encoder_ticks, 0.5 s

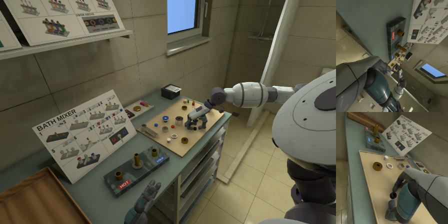R joints 108 78 -78 114 91 -50 -10, 671 -341 808, -1 1 -100, 71 70 0, 16, tips 24 31 132, 26 83 135, 8 54 89. L joints 26 28 21 137 108 -71 114, 503 179 972, 7 -85 52, -45 44 78, 119, tips 21 14 152, 30 -130 154, 6 -130 154. Torso joints 287. Base. Camera 236 388 1504, 56 -61 -56, -75 -67 -1
3280,2933,1157,3350,3085,1479,1930,16,24,31,132,26,83,135,8,54,89,2347,2365,2287,3605,3282,1244,3346,119,21,14,152,30,-130,154,6,-130,154,287,0,0,2048

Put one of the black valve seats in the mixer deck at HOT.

3281,2933,1159,3351,3085,1476,1930,11,24,36,134,26,78,136,8,54,93,2347,2365,2287,3605,3282,1244,3346,119,21,14,152,30,-130,154,6,-130,154,287,0,0,2048
